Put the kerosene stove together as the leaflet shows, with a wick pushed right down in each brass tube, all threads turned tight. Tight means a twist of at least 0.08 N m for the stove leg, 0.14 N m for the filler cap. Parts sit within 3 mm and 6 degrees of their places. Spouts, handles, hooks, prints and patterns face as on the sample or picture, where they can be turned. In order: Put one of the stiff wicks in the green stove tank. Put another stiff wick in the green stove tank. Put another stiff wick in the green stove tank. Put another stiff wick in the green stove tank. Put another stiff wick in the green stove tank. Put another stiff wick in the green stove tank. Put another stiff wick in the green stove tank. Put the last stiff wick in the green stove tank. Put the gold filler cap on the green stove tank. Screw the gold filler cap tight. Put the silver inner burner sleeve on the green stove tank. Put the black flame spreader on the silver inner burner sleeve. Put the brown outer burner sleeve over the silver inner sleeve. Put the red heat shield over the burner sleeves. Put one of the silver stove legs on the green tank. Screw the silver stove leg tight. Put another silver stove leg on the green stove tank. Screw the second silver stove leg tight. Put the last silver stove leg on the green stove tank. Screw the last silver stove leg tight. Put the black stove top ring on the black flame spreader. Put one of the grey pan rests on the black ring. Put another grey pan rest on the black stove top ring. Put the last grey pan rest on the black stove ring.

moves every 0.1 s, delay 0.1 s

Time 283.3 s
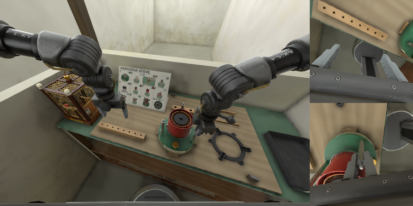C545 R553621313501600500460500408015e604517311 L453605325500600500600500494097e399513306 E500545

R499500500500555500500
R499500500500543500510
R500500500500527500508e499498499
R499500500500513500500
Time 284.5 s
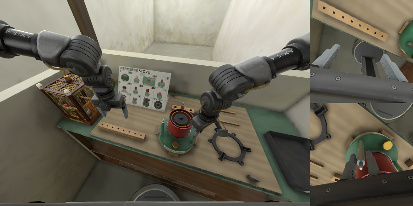C545 R553621312501600500414500450023e603516311 L453605325500600500600500494097e399513306 E500545

hold
R500500500500498500500
R500500500500487500500
R500500500500472500500
R500500500500455500500e500500500
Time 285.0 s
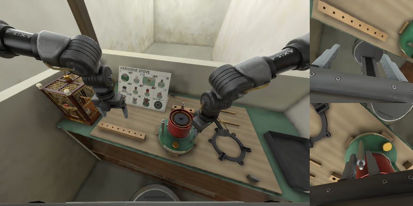C545 R553621313501600500423500437023e604516311 L453605325500600500600500494097e399513306 E500545

R500500500500442500500
R500500500500436500500
R500500500500434500500e501502501
R500500500500434500500
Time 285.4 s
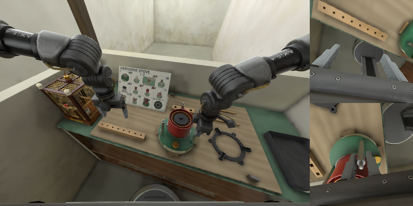C545 R553621313500600500492500400023e604517311 L453605325500600500600500494097e399513306 E500545

R500500500500434500500
R500500499500433500500e501502500
R500500500500433500500
R500499500501433500500
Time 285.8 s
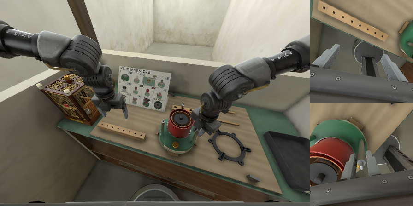C545 R553621313500600500579500438023e604518312 L453605325500600500600500494097e399513306 E500545

R500500500500434500500e502501500
R500500500500434500500
R500500500500434500500
R500500500500434500500e503502500
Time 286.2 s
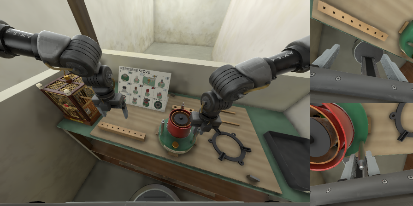C545 R553621313500600500598500521023e605519312 L454605325500600500600500494097e399513306 E500545

R500500500500434500500
R500500499500433500500
R500500499500434500500e502502500
R500500499500433500500
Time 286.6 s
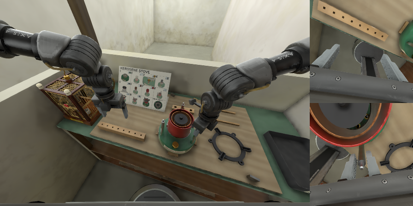C545 R553621312500600500556500583023e606520312 L453605325500600500600500494097e399513306 E500545

R500500500500434500500e501500500
R500500500500434500500
R500500500500434500500
R500500500500434500500e501502501
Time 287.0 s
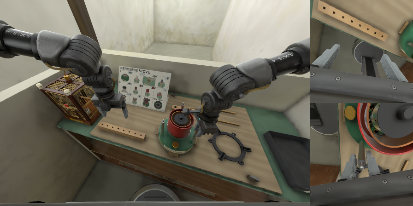C545 R553621312500600500462500592023e606520312 L453605325500600500600500494097e399513306 E500545

R500499500500436500500
R500499500500444500500
R500500500500457500477e500500500
R500500500500473500500
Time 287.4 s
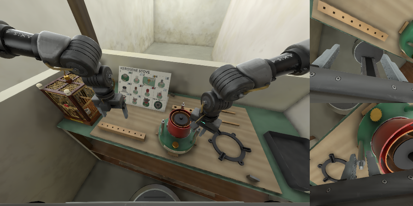C545 R553621312500600500415500552023e607521312 L453605325500600500600500494097e399513306 E500545

R500500500500489500500
R500500500500509500500
R500500500500527500500
R500500500500545500500e500498499
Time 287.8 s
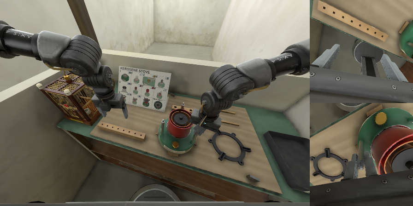C545 R553621312500600500417500556015e607521312 L453605325500600500600500494097e399513306 E500545

R500500500500558500500
R500500500500565500500
R500500500500567500500e499498500
R500500500500566500500
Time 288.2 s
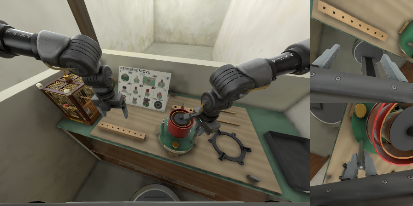C545 R553621313500600500493500600015e606520312 L453605325500600500600500494097e399513306 E500545

R500500500500567500500e498496499
R500500499500566500500
R500500499500566500500
R500500499500567500500e498497500
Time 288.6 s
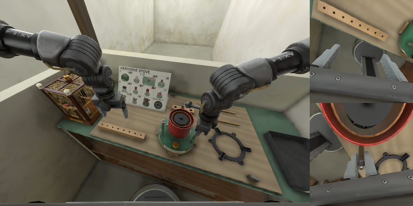C546 R553621312500600500572500569015e606519312 L453605325500600500600500494097e399513306 E500545

R500500499500567500500
R499500499500566500500
R499500499500566500500e498497500
R499500499500567500500
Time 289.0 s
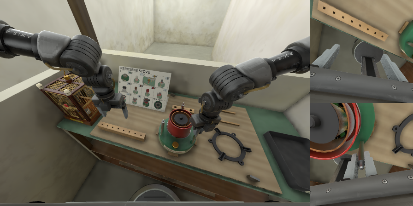C546 R553621312500600500599500489015e605519312 L453605325500600500600500494097e399513306 E500545

R499500499500567500500e497496500
R499500499500566500500
R499500499500567500500e497497500
R499500499500567500500
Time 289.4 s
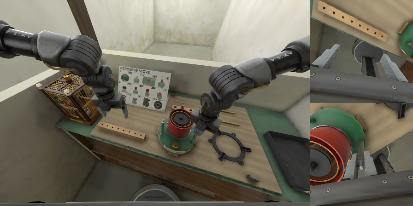C545 R553621312500600500564500423015e604518312 L453605325500600500600500494097e399513306 E500545

R499500499500567500500e497497500
R499500500500566500500
R499500500500566500500e498497500
R499500500500566500500
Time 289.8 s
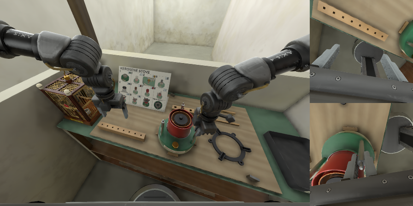C545 R553621313501600500471500404015e604517312 L453605325500600500600500494097e399513306 E500545

R499500500500565500500
R499500500500555500500e498498499
R499500500500543500510
R499500500500526500508
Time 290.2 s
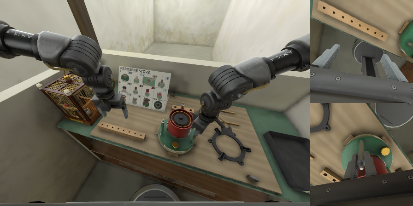C545 R553621313500600500417500444015e603516311 L453605325500600500600500494097e399513306 E500545

R499500500500513500500
R500500500500504500500
hold
hold
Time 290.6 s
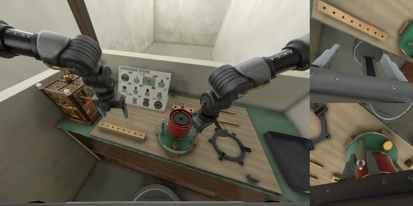C545 R553621312500600500414500450023e604516311 L454605325500600500600500494097e399513306 E500545

hold
hold
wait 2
R500500500500487500500
R500500500500472500500
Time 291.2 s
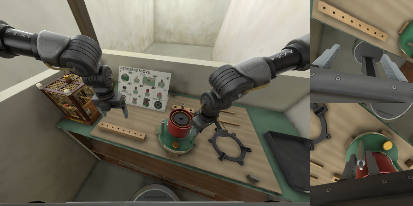C545 R553621313500600500416500446023e604516311 L453605325500600500600500494097e399513306 E500545

R500500500500454500500e499500501
R500500500500443500500
R500500500500435500500
R500500500500434500500e500502500
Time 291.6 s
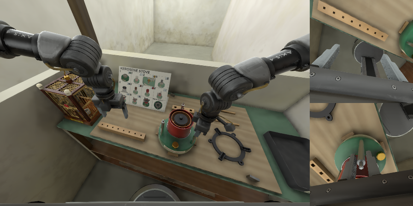C545 R553621313500600500481500402023e604517312 L454605325500600500600500494097e399513306 E500545

R500500500500434500500
R500499500501434500500
R500500499501434500500e501501500
R500500500500434500500
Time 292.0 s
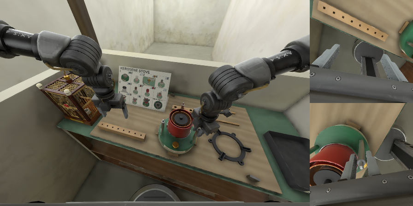C545 R553621313500600501554500416023e604518312 L453605325500600500600500494097e399513306 E500545

R500500500500433500500
R500500500500433500500e502502500
R500500499500434500500
R500500499500434500500
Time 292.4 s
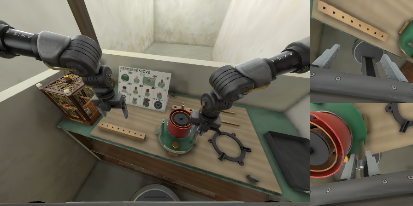C545 R553621313500600500599500488023e605518312 L453605325500600500600500494097e399513306 E500545

R500500499500434500500e502503500
R500500500500434500500
R500500500500433500500
R500500500500434500500e502502500
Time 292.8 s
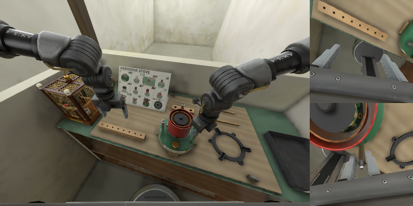C545 R553621312500600500572500569023e606520312 L453605325500600500600500494097e399513306 E500545

R500500500500434500500
R500499500500434500500
R500499500500434500500e502501500
R500500500500433500500
